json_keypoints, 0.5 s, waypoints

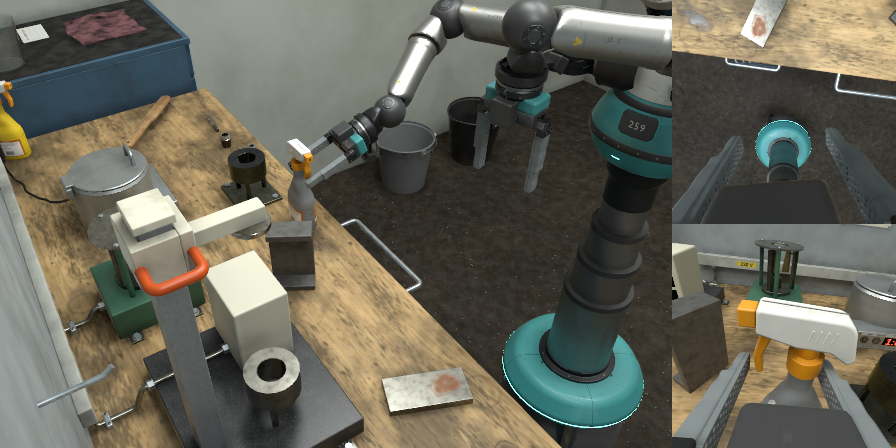R 495 -485 146, 91 -23 -35, -24 -97 2, 65. L 461 -46 343, 0 0 -100, 0 -100 0, 80. Camera 1187 354 902, -53 -56 -64, -72 70 -3
{"right": {"points": [386.0, -457.3, 187.6, 505.3, -443.9, 145.2, 484.7, -526.5, 146.7]}, "left": {"points": [461.5, -45.7, 463.0, 461.5, -95.8, 343.0, 461.4, 4.2, 343.0]}}

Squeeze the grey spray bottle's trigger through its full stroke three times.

{"right": {"points": [385.4, -461.4, 183.3, 501.6, -460.6, 139.6, 486.2, -521.9, 143.6]}, "left": {"points": [461.6, -45.7, 463.0, 461.6, -95.8, 343.0, 461.5, 4.2, 342.9]}}
